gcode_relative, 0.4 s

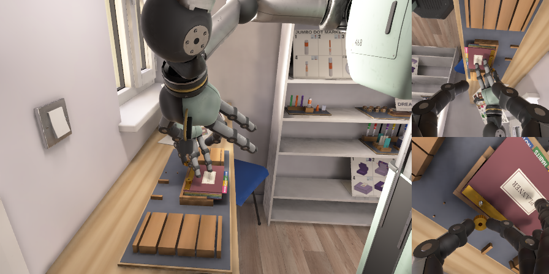R 579 -35 92, 0 1 -100, -70 71 1, 13, tips 0 -16 144, 23 78 145, 0 15 146, -23 81 144. L 522 214 272, -1 -57 -82, 100 -2 0, 30, tips 0 25 145, 23 -103 129, 0 -23 146, -23 -102 129. Base. Camera 473 642 455, 7 -92 -38, -100 -7 0

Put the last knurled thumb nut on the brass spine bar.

T1 G91 G1 X-12.2 Y-10.3 Z-8.7 A0.0 B0.0 C0.0 S0.4
T2 G91 G1 X0.0 Y0.0 Z0.0 A0.0 B0.0 C0.0 S30.1
